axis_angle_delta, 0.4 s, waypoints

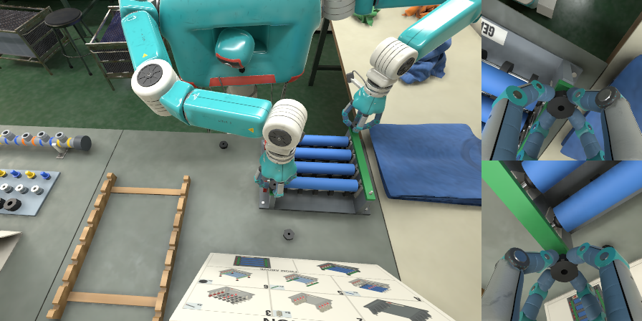R 497 61 878, 2 -1 -100, 100 7 2, 20, tips 0 -13 122, 16 0 121, 0 20 122, -18 0 122. L 315 326 879, 0 -1 -100, -92 40 0, 19, tips 0 16 122, 19 0 122, 0 -17 122, -18 0 123. Base. Camera 787 -21 1417, -56 0 -83, 5 100 -3

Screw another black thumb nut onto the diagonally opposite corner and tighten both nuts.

right position: 0.2 0.3 -0.1; rotation: 0.01 0.00 -1.00 55.0; gripper: 0.5; thumb: 0.0 1.6 -1.0; index: -2.6 0.6 -1.7; middle: -0.1 -3.5 -2.5; ring: 3.2 0.5 -2.3
left position: 0.1 -0.1 0.1; rotation: 0.00 -0.01 -1.00 30.6; gripper: 0.5; thumb: 0.0 -2.3 -1.5; index: -3.2 0.0 -2.2; middle: 0.0 3.1 -2.2; ring: 3.3 0.0 -2.3
base: 0.0 0.0 0.0
